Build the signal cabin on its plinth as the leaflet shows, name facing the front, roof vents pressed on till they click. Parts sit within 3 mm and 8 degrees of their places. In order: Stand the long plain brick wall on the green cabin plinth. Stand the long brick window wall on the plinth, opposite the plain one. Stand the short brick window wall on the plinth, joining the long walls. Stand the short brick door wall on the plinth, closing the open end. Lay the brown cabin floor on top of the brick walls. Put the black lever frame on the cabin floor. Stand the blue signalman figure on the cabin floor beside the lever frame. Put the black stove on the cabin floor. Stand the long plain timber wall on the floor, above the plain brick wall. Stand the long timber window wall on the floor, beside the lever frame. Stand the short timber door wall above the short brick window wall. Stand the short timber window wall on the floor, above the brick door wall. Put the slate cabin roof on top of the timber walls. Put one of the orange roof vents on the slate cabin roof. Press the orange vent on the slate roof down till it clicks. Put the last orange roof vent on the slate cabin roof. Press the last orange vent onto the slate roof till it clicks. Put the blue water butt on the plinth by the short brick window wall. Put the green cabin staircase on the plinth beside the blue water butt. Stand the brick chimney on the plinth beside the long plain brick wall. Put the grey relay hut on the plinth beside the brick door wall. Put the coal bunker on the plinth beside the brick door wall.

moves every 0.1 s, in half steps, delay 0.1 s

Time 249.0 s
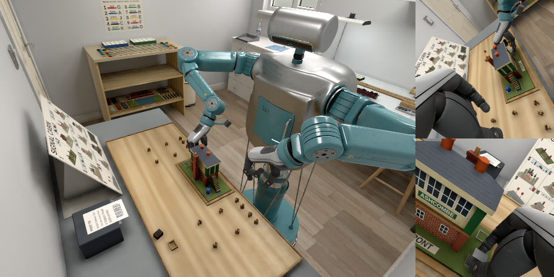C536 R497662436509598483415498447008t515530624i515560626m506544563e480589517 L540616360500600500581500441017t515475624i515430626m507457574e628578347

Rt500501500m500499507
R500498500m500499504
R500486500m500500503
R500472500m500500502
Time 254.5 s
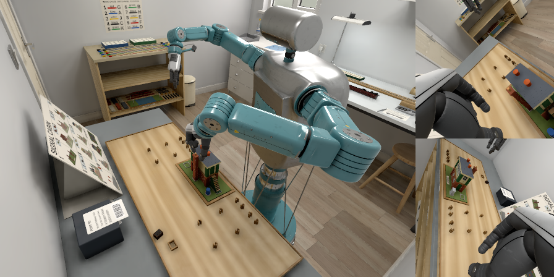C536 R466616512500600500490500401009t515529624i515564626m507543574e516574586 L498616386499600500556500417017t515475624i515430626m507457574e576578344

R502500424500482500500 L466542456496490506500
R501500404500478500500 L459554444494486506500
R501500392500476500500e450482421 L453560438494484508500
R502500388500476500500e450482409 L451562436494484510500
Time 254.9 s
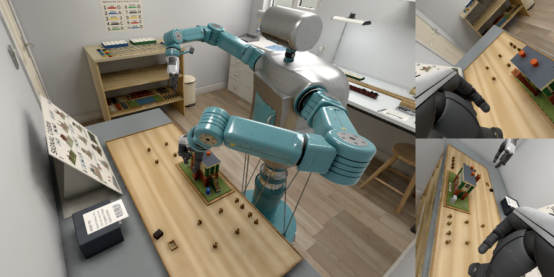C536 R467616495500600500503500400009t515529624i515564626m507543574e506571572 L490626377496600496563500422017t515475624i515430626m507457574e574582344

R503500390500476500500e456492410 L449562435494486510500
R503500398500478500500e462498410 L449564435492484508500
R502500420498482500500e475498429 L449564437492482508500
R501500446498488500500 L451564438490482509500
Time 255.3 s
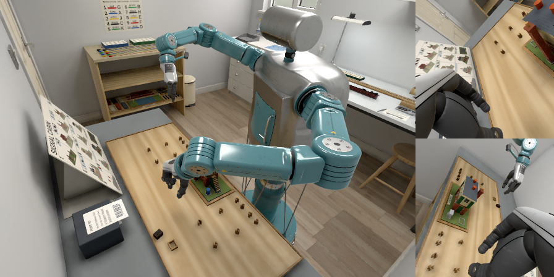C536 R467616473500600501520501402009t515529624i515564626m507543574e498570554 L480639363492599491571500430017t515475624i515430626m507457574e569586346

R501500474 L455562442490484509500
R500500492500498502500 L458558450492486508500
R500500500 L470550462496490506500
L481538477
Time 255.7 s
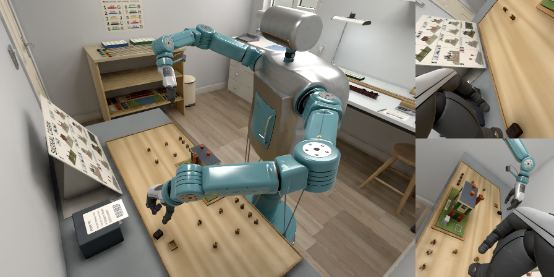C536 R467616468500600500524500403009t515529624i515564626m507543574e497570550 L470652351488598485578500438017t515475624i515430626m507457574e562592349

L491520490
hold
hold
L500500500498500500500
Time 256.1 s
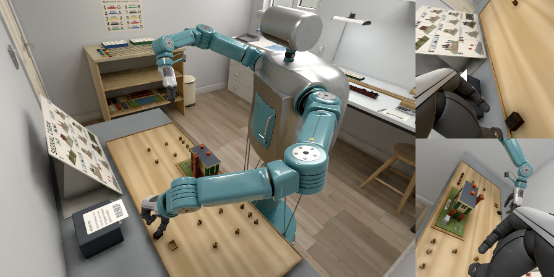C536 R467616468500600500524500403009t515529624i515564626m507543574e497570550 L469655349487598484579500438017t515475624i515430626m507457574e561594349

hold
hold
L504512504
L508524506e504502498
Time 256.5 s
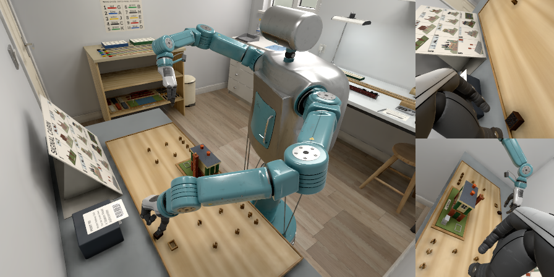C536 R467616468500600500524500403009t515529624i515564626m507543574e497570550 L469656349487598483579500439017t515475624i515430626m507457574e561594349

L510536504e504506498
L508540502
L506540502
L502528502
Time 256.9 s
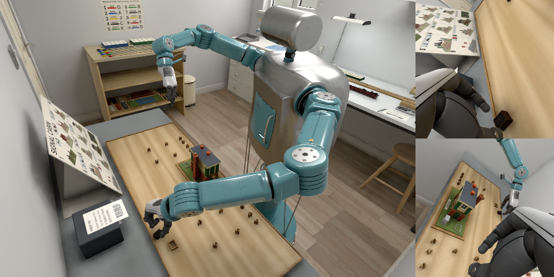C536 R467616468500600500524500403009t515529624i515564626m507543574e497570550 L470663350487598483579500438017t515475624i515430626m507457574e562596349

L500516500
hold
hold
Lt500497500i500505500
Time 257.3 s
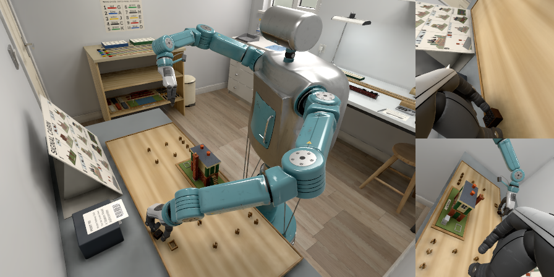C536 R467616468500600500524500403009t515529624i515564626m507543574e497570550 L471666350487598483579500439017t515475624i515430626m507457574e561598349

Lt500494500i500507500
Li500507500
Lt500495500i501507500
Lt500496500i501507500
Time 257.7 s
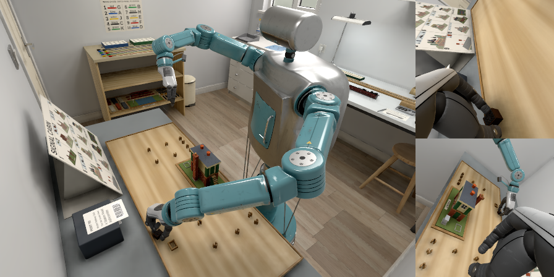C536 R467616468500600500524500403009t515529624i515564626m507543574e497570550 L471666350487598483579500439008t515470624i515437626m507457574e561598349

Lt500496500
Lt500496499i500506498
Lt501491497i502510496m500500497
Lt501486495i502514494
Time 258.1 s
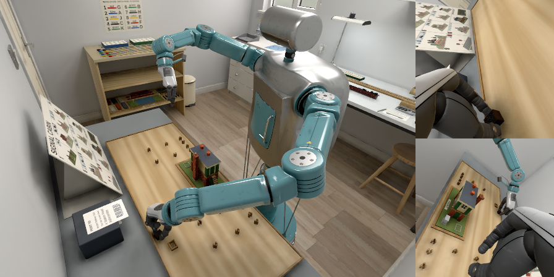C536 R467616468500600500524500403009t515529624i515564626m507543574e497570550 L471666350487598483579500438006t515470625i515440626m507457574e561598349

Li502513495m500500497
Lt501485496i502513496m500500497
Lt501486496m500500497
Lm500500497
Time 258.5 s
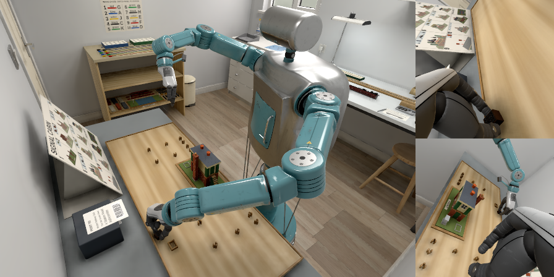C536 R467616468500600500524500403009t515529624i515564626m507543574e497570550 L471666350487598483579500439005t515468624i516441626m507456570e561598349

hold
L498490504500498500500i502514495m500500497
L496472508500496500500
L489460521500492500500
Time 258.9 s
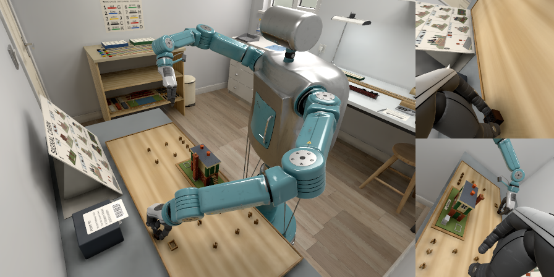C536 R467616468500600500524500403009t515529624i515564626m507543574e497570550 L470665350487598483579500439005t515468624i516441626m507456567e562596349

L478460543500488500500t502487496m500500497
L467470558500480500500e475462513
L465482562500470500500e469460518
L463492568500466500500m500499499e454456530
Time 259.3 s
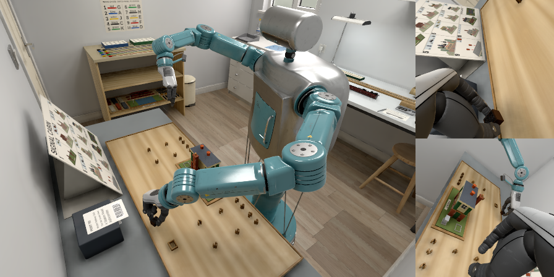C536 R467616468500600500524500403009t515529624i515564626m507543574e497570550 L465658359489598482586500449005t515468624i516441626m507456564e557589351

L458496580502464500500e444458541
L455498592502464500500e438480547
L461498596500462500500e442490549
L473498593500462500500
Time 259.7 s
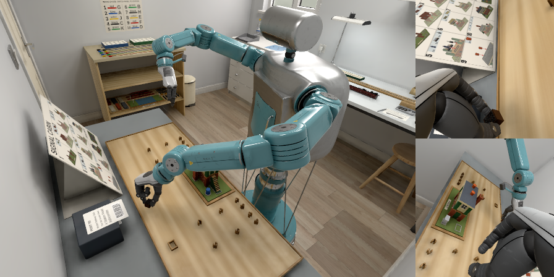C536 R467616468500600500524500403009t515529624i515564626m507543574e497570550 L457657377495598480596499472005t515468624i516441626m507455563e545584361

L485496591500462502500
L500498588500462502500
L516500585500462502500
L532500582500462500500e470488543
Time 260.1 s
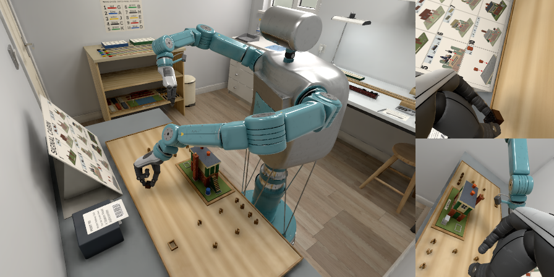C536 R467616468500600500524500403009t515529624i515564626m507543574e497570550 L455657395500598479600500499005t515468624i516441626m507455563e537582370

L546498580502462500500e472484543
L558498577500462500500
L572500574500462500500
L573500566500464500500
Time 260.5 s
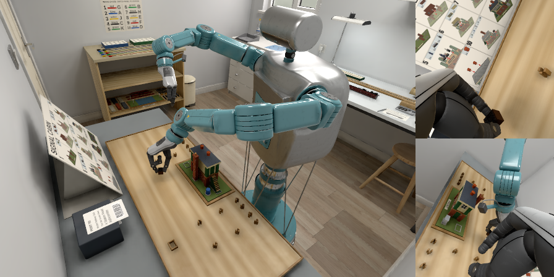C536 R467616468500600500524500403009t515529624i515564626m507543574e497570550 L466656412505598480597501526005t515468624i516441626m507455563e532580378

L565502555500464498500e478494543
L558508549500466498500
L552512545500472498500
L544518536500480498500
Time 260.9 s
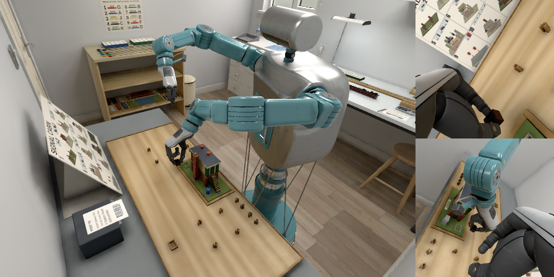C536 R467616468500600500524500403009t515529624i515564626m507543574e497570550 L479657424509598481587501549005t515468624i516441626m507455563e527580386

L533526526500488498500
L517524515
L508514506
hold
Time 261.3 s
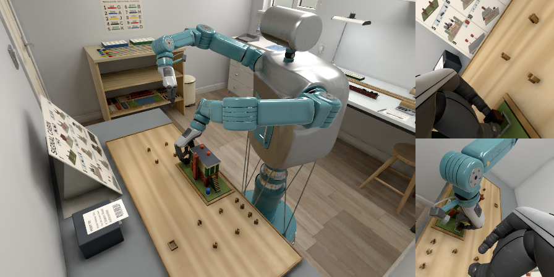C536 R467616468500600500524500403009t515529624i515564626m507543574e497570550 L485662428511598482583500555005t515468624i516441626m507455563e526583389

hold
hold
L500506496498496500500
L500510494
L500514496498498500500
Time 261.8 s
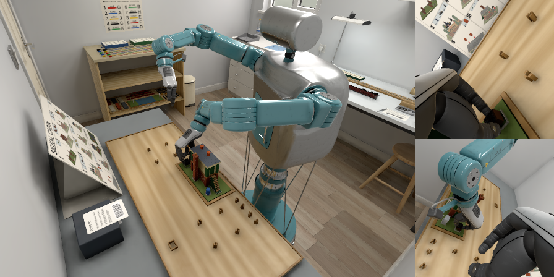C536 R467616468500600500524500403009t515529624i515564626m507543574e497570550 L486662428512598482583501556005t515468624i516441626m507455563e526584390

L500514498
hold
hold
hold
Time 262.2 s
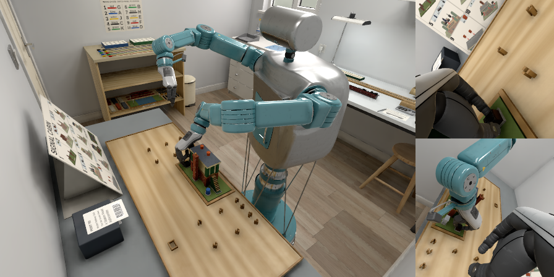C536 R467616468500600500524500403009t515529624i515564626m507543574e497570550 L486664428512598481582501557006t515469624i516441626m507455563e525585390

Lt501493498i501507498
Lt500501500i500501500
Li500499500
Lt500501500i500498500
Lt500502500i500498500
Lt500503500i499497500
Lt500505500i499493499m500502503
Lt500503500i499495499m500503505
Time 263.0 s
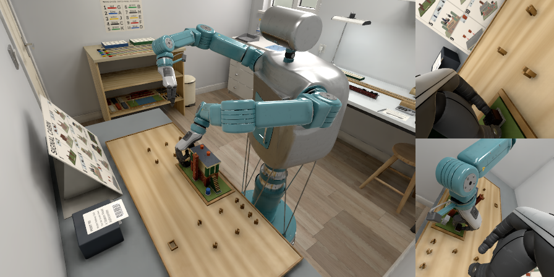C536 R467616468500600500524500403009t515529624i515564626m507543574e497570550 L486665428512598481582501557012t515473624i515436626m507456564e525585390

Lt501500500i500497500m499501507
Lt500499500
L500492500m500500504
L500478500m500500502
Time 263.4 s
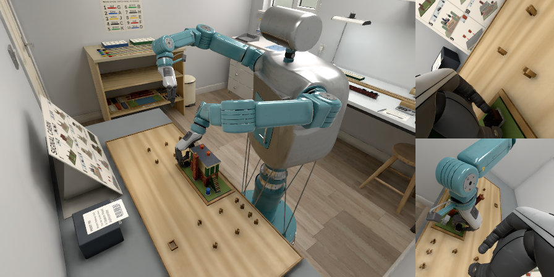C536 R467616468500600500524500403009t515529624i515564626m507543574e497570550 L486664428512598481582501557014t515474624i515432626m506457570e525585390

L500468500m500500502
L500468500m500500502e504476498
L500476500
L500488500m500499502
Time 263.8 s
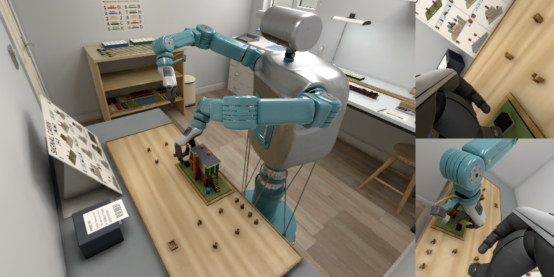C536 R467616468500600500524500403009t515529624i515564626m507543574e497570550 L486658428512598481582501557013t515474624i515433626m506458573e526580389

hold
hold
hold
L500478500
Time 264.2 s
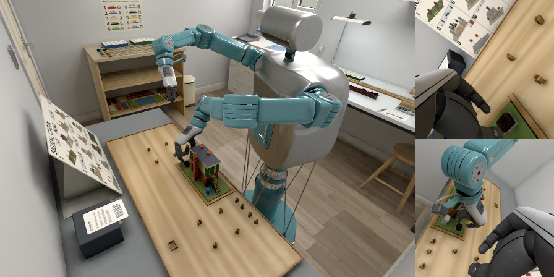C536 R467616468500600500524500403009t515529624i515564626m507543574e497570550 L486658427512598481582501557014t515474624i515433626m506457574e526580389

L500454500
L500426500
L502406498e518442491
L511396487
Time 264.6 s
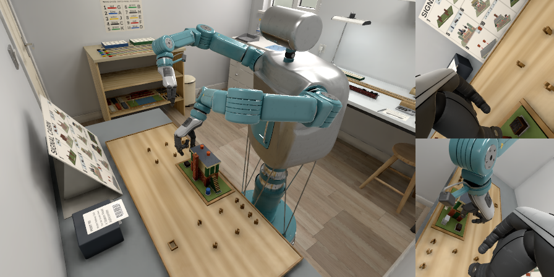C536 R467616468500600500524500403009t515529624i515564626m507543574e497570550 L486643427511598481582501557014t515474624i515433626m506457574e529572387

L519400477
L528422465500508500500
L532446460502518502500
L536466456504528502500
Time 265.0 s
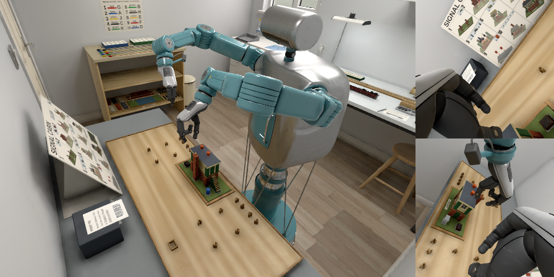C536 R467616468500600500524500403009t515529624i515564626m507543574e497570550 L491627421509598481586502551014t515474624i515433626m506457574e538563378

L538476452506534502500
L545484442506538500500e589502408
L553488435506538500500
L557490431508538500500
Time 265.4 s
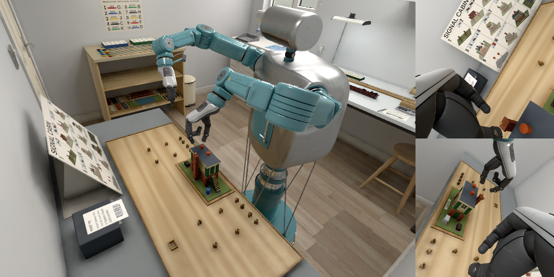C536 R467616468500600500524500403009t515529624i515564626m507543574e497570550 L500623409503599484596501527014t515474624i515433626m506457574e555564359

L558490429508538500500
L558492427506538500500
L558492427506536498500
L558490427506536498500
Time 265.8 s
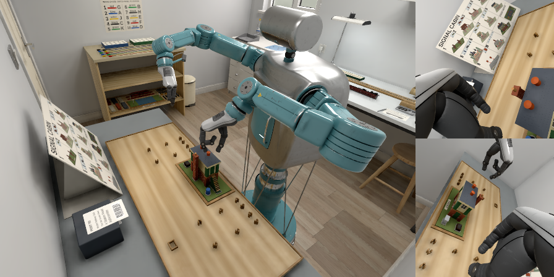C536 R467616468500600500524500403009t515529624i515564626m507543574e497570551 L512621394499599489600501500014t515474624i515433626m506457574e584576343

L558490427506538498500
L558490425506538498500
L558490425506538496500
L556490427506538496500
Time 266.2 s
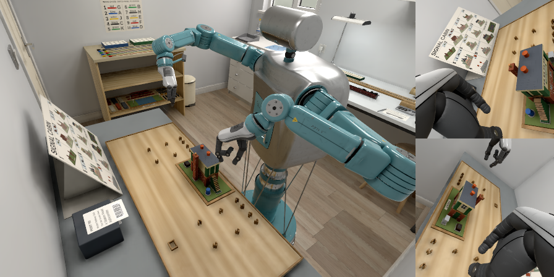C536 R467616468500600500524500403009t515529624i515564626m507543574e497570550 L524619379497600494596501473014t515474624i515433626m506457574e610590342

L556492427506538496500e559546517
L556492429504538496500e541538514
L551492434504536494500e526526509
L541494448502528494500
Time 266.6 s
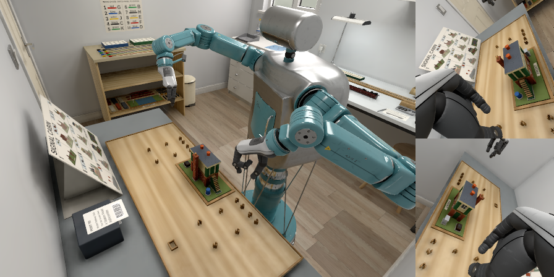C536 R467616468500600500524500403009t515529624i515564626m507543574e497570550 L536617365498600499586502449014t515474624i515433626m506457574e620599345

L528496463500520496500
L515498481500510496500
hold
hold
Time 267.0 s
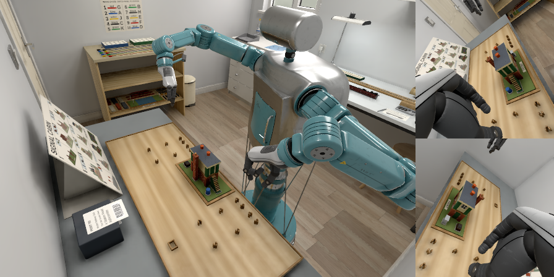C536 R467616468500600500524500403009t515529624i515564626m507543574e497570550 L540616360500600500581501441014t515474624i515433626m506457574e621599345

hold
hold
hold
hold
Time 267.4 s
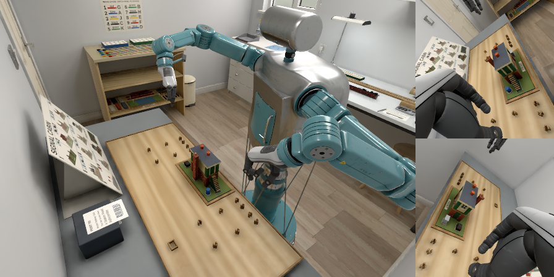C536 R467616468500600500524500403009t515529624i515564626m507543574e497570550 L540616360500600500581500441014t515474624i515433626m506457574e621599345

hold
hold
hold
hold
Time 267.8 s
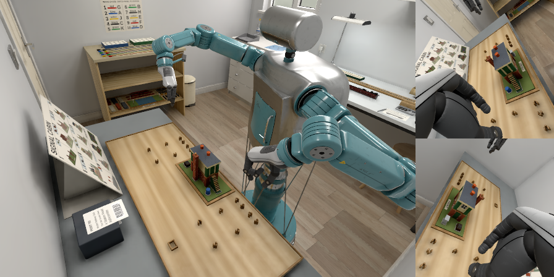C536 R467616468500600500524500403009t515529624i515564626m507543574e497570550 L540616360500600500581500441014t515474624i515433626m506457574e621599345

done
